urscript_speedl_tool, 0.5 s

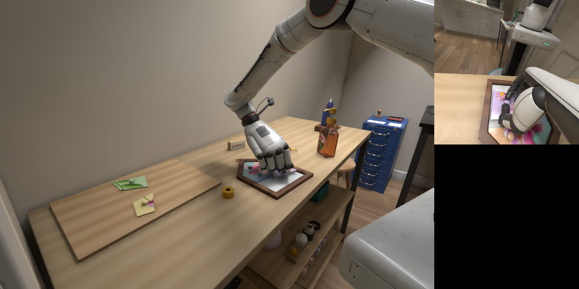R 221 374 704, 33 94 11, 33 0 -94, 2, tips 24 48 154, 26 80 157, 9 62 96, -14 59 85, -30 58 77. Base. Camera 387, 0 36 93, 100 1 0

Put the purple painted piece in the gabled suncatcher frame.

speedl(in_tool([-0.008, -0.028, 0.014, 0.00, 0.00, 0.00]), a=5)
rq_move(255)
set_thumb([0.000, 0.000, 0.000])
set_index([0.000, 0.000, 0.000])
set_middle([0.000, 0.000, 0.000])
set_ring([0.000, 0.000, 0.000])
set_little([0.000, 0.000, 0.000])
set_base([0.000, 0.000, 0.000])
